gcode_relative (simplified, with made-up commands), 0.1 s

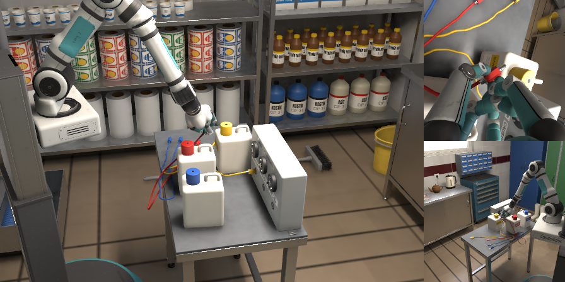R 564 -132 189, 51 25 -82, 57 -82 11, 8, tips 0 -24 150, -15 4 116, 6 4 145, -5 2 140, 21 8 90. Base. Camera -238 -1560 1071, 43 75 -49, 87 -50 -1

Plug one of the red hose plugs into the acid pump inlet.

G91 G1 X-0.4 Y-23.2 Z7.9 A0.5 B0.2 C0.1 S0.0
